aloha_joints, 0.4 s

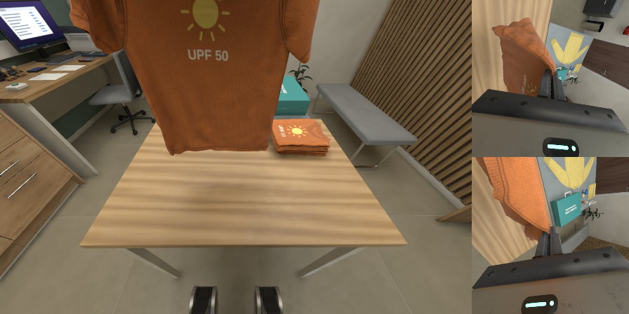R joints 133 25 -81 86 -88 100 -28, 469 -87 499, 64 0 -77, 77 0 64, 3. L joints 130 37 -77 91 -90 103 -36, 470 172 498, 64 0 -77, 77 1 64, 3. Torso joints 378. Base. Head 0 46. Camera 122 0 452, 70 0 -72, 0 -100 0
[2.262, 0.651, -1.340, 1.596, -1.571, 1.800, -0.621, 0.02, 2.316, 0.430, -1.411, 1.508, -1.540, 1.748, -0.487, 0.02, 0.378, 0.000, 0.000, 0.000, 0.002, 0.798]

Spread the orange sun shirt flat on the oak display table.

[2.422, 0.642, -1.423, 1.531, -1.454, 1.816, -0.654, 0.00, 2.436, 0.422, -1.441, 1.446, -1.441, 1.782, -0.524, 0.00, 0.377, 0.000, 0.000, 0.000, 0.000, 0.796]
